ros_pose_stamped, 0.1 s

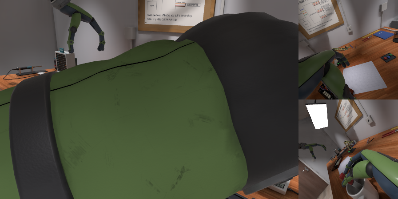R 689 -248 881, -50 81 -30, 83 54 9, 17, tips 15 26 147, 23 58 143, 6 58 144. L 673 177 1022, 0 -17 -98, -100 0 0, 104, tips 15 19 143, 23 -100 144, 6 -100 144. Camera 240 -502 1110, 71 62 -33, 67 -75 2
right_pose: {position: {x: 0.6893, y: -0.2485, z: 0.8810}, orientation: {x: -0.362, y: -0.722, z: -0.310, w: 0.501}}
right_gripper: {position: 0.0167}
right_thumb: {thumb_x: 0.0155, thumb_y: 0.0263, thumb_z: 0.1469}
right_index: {index_x: 0.0233, index_y: 0.0581, index_z: 0.1432}
right_middle: {middle_x: 0.0056, middle_y: 0.0579, middle_z: 0.1436}
left_pose: {position: {x: 0.6728, y: 0.1775, z: 1.0217}, orientation: {x: 0.706, y: -0.703, z: 0.062, w: 0.061}}
left_gripper: {position: 0.1035}
left_thumb: {thumb_x: 0.0154, thumb_y: 0.0185, thumb_z: 0.1429}
left_index: {index_x: 0.0232, index_y: -0.0997, index_z: 0.1442}
left_middle: {middle_x: 0.0058, middle_y: -0.1003, middle_z: 0.1435}

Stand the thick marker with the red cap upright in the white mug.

right_pose: {position: {x: 0.6894, y: -0.2485, z: 0.8719}, orientation: {x: -0.363, y: -0.722, z: -0.310, w: 0.501}}
right_gripper: {position: 0.0022}
right_thumb: {thumb_x: 0.0165, thumb_y: 0.0402, thumb_z: 0.1466}
right_index: {index_x: 0.0221, index_y: 0.0502, index_z: 0.1402}
right_middle: {middle_x: 0.0055, middle_y: 0.0526, middle_z: 0.1414}
left_pose: {position: {x: 0.6730, y: 0.1775, z: 1.0217}, orientation: {x: 0.706, y: -0.703, z: 0.062, w: 0.061}}
left_gripper: {position: 0.1040}
left_index: {index_x: 0.0232, index_y: -0.0999, index_z: 0.1442}
left_middle: {middle_x: 0.0057, middle_y: -0.1010, middle_z: 0.1435}
